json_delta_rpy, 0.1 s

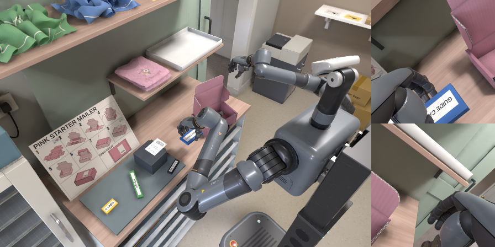R 631 -229 1096, 24 0 -97, 97 -6 24, 31, tips 17 23 124, 26 70 125, 6 70 125, -15 70 121. L 500 183 990, 1 2 -100, -99 -11 -1, 51, tips 16 -10 124, 26 -78 124, 6 -78 125, -15 -77 121. Base. Camera -167 750 1933, 55 -44 -71, -62 -78 0

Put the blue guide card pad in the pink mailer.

{"left": {"position": {"x": 0.8, "y": -24.6, "z": -2.3}, "rotation": {"roll": 0.1, "pitch": -0.1, "yaw": -1.4}, "grip": 0.38}}
